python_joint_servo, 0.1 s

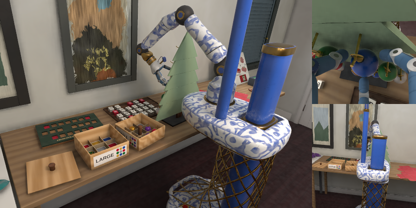R joints -14 43 5 93 -10 91 -44, 377 68 258, -66 -35 -67, 16 80 -57, 56, tips 0 -36 147, 31 18 147, -31 18 147. Torso joints 595. Base. Camera -538 944 707, 69 -59 -43, -63 -78 6
arm.servo_j([-0.244, 0.757, 0.094, 1.627, -0.171, 1.597, -0.762])
arm.gripper.move(0.056)
arm.move_thumb(0.000, -0.036, 0.147)
arm.move_index(0.031, 0.018, 0.147)
arm.move_middle(-0.031, 0.018, 0.147)
torso.move(0.595)
base.move(0.000, 0.000, 0.000)

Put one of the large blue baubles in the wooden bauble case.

arm.servo_j([-0.244, 0.758, 0.094, 1.636, -0.171, 1.588, -0.761])
arm.gripper.move(0.045)
arm.move_thumb(0.000, -0.030, 0.147)
arm.move_index(0.026, 0.015, 0.147)
arm.move_middle(-0.027, 0.016, 0.147)
